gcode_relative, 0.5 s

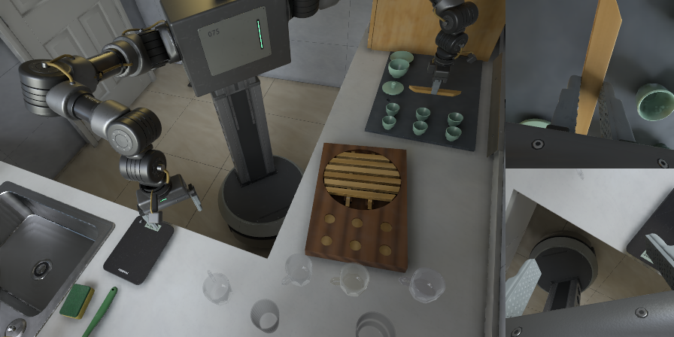R 549 -343 297, 0 0 -100, 0 -100 0, 110. L 305 685 87, 0 1 -100, 73 -68 -1, 20. Base. Camera 1067 -204 1010, -62 10 -78, 35 92 -16

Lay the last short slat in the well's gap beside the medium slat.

T2 G91 G1 X71.7 Y-124.9 Z2.7 A0.1 B-0.2 C2.1 S16.3
